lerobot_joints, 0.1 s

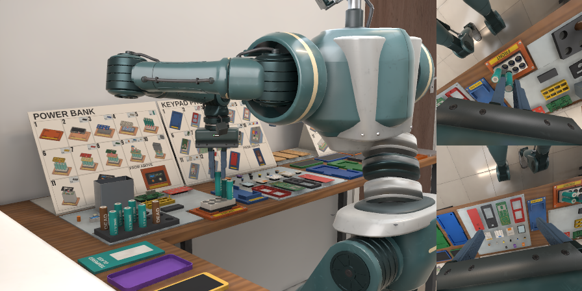R joints 90 43 -76 125 -82 102 -98, 347 -140 217, 0 0 -100, 0 100 0, 110. L joints 93 38 -104 121 86 -79 38, 360 115 98, 0 -1 -100, 71 70 0, 17. Torso joints 346. Base. Camera -625 949 402, 75 -64 -17, -65 -76 -2
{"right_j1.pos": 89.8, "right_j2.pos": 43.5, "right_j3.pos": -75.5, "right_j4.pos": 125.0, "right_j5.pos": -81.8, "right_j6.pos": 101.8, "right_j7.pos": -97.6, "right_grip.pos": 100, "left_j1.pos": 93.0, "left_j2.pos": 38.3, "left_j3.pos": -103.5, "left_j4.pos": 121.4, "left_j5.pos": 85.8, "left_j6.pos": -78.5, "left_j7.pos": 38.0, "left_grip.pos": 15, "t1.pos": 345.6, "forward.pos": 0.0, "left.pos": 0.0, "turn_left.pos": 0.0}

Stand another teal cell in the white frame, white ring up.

{"right_j1.pos": 89.8, "right_j2.pos": 43.5, "right_j3.pos": -75.5, "right_j4.pos": 125.0, "right_j5.pos": -81.8, "right_j6.pos": 101.7, "right_j7.pos": -97.6, "right_grip.pos": 100, "left_j1.pos": 92.3, "left_j2.pos": 38.2, "left_j3.pos": -103.9, "left_j4.pos": 121.2, "left_j5.pos": 84.9, "left_j6.pos": -78.1, "left_j7.pos": 38.1, "left_grip.pos": 0, "t1.pos": 345.6, "forward.pos": 0.1, "left.pos": 0.0, "turn_left.pos": 0.0}
